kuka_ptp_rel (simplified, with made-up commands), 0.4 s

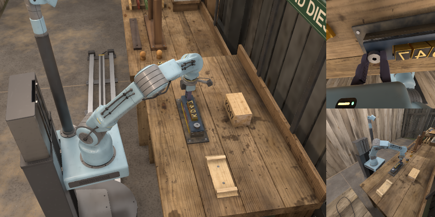R joints 36 39 68 104 -61 78 -152, 527 77 70, -1 0 -100, -7 -100 0, 25. Torso joints 398. Base. Camera 82 -1012 1084, 21 70 -68, 96 -28 0

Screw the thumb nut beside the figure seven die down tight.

PTP_REL {A1 -4.29, A2 -6.21, A3 -9.35, A4 1.60, A5 10.04, A6 -6.43, A7 37.23}
GRIP(0.0)
